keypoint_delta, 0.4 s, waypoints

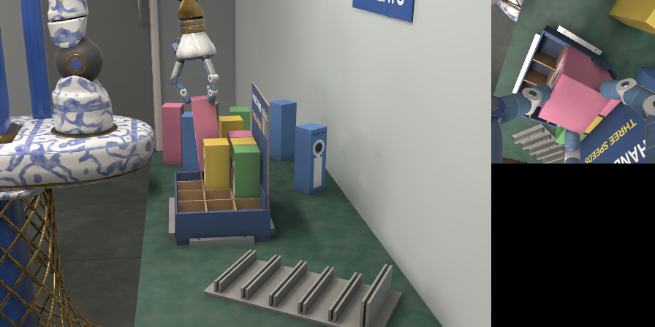R -103 306 1468, 12 99 -8, 99 -11 11, 58, tips 0 -33 146, 35 19 146, -33 18 147. Base. Camera 569, 0 31 95, 100 0 0

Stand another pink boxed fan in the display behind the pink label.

R501504497515499500485502496t500506499i486494497m513496497 B500500500
